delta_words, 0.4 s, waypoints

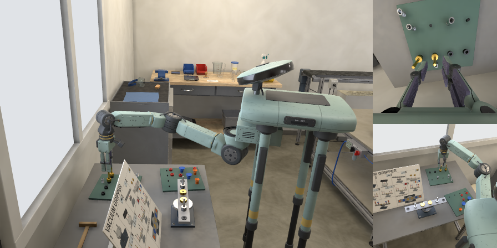R -351 755 1354, 0 100 0, -17 0 -98, 34. Base. Camera 860, 1 36 93, 100 -4 0

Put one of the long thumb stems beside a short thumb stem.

R left 1 down 64 away 1 B500500500
